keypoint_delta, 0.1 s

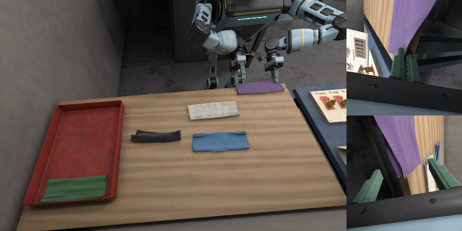R 356 727 657, 8 47 -88, 3 -88 -47, 84. L 563 740 652, 7 46 -88, -3 89 46, 4. Base. Camera 1597, -3 86 51, 100 4 0

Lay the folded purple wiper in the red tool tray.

R501508485500500500500500499 L500500499500505503500497499 B500500500
